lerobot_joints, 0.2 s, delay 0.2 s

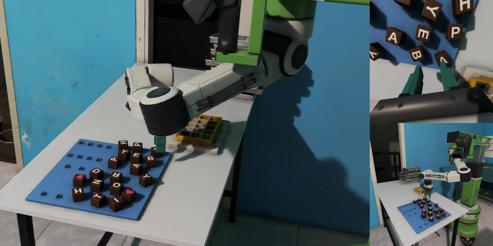R joints -57 79 104 121 -73 -84 89, 660 -30 68, 0 0 -100, 40 -92 0, 40. Torso joints 387. Base. Camera 288 1256 811, 20 -87 -45, -97 -24 4
{"j1.pos": -56.7, "j2.pos": 78.7, "j3.pos": 104.2, "j4.pos": 121.4, "j5.pos": -73.2, "j6.pos": -83.9, "j7.pos": 89.5, "grip.pos": 42, "t1.pos": 387.3, "forward.pos": 0.0, "left.pos": 0.0, "turn_left.pos": 0.0}

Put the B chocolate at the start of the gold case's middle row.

{"j1.pos": -61.2, "j2.pos": 79.4, "j3.pos": 105.2, "j4.pos": 117.9, "j5.pos": -73.4, "j6.pos": -82.0, "j7.pos": 91.9, "grip.pos": 42, "t1.pos": 387.4, "forward.pos": -0.1, "left.pos": 0.0, "turn_left.pos": 0.0}
